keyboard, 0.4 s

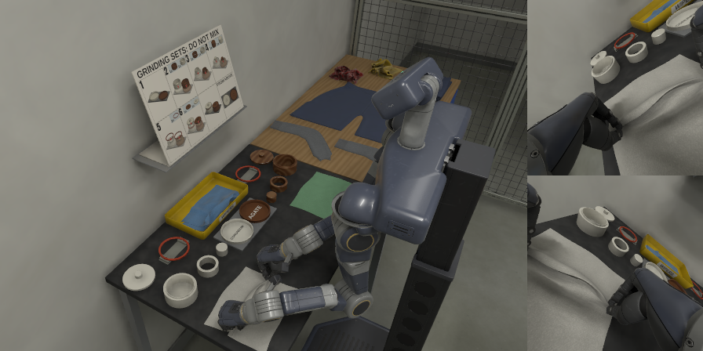R 18 1140 897, -4 100 -6, -89 -1 46, 0, tips 14 34 125, 18 46 124, 6 45 62, -10 43 56, -22 42 51. L -71 1142 724, 3 100 7, 89 1 -45, 0, tips 13 -36 124, 19 -47 124, 6 -45 64, -10 -43 56, -22 -42 50. Base. Camera 1170, 0 63 78, 100 -1 0

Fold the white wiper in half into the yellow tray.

R> r1 s1 z30 thumb -4 -55 16 index -8 61 19 middle 0 -1 11 ring 0 -3 9 little 0 -3 8 L> r1 z30 thumb 0 22 1 index -3 -30 2 middle 0 1 9 ring 0 2 6 little 1 2 6
